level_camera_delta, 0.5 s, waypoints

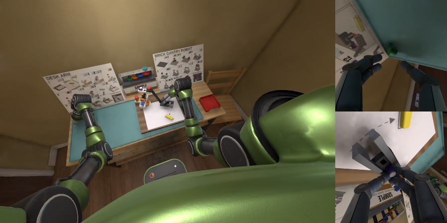R -24 671 480, -64 77 -9, -43 -44 -79, 0, tips 0 -8 145, 12 13 147, -12 1 143. L -651 713 371, -67 70 25, -3 31 -95, 40, tips 0 29 146, 12 -28 147, -12 -28 146. Base. Camera 771, 0 87 50, 100 0 0

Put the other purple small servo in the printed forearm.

R500502500t500511495i500482491m500496498 L500500500500500500501t500500499i500500500m500500501 B500500500
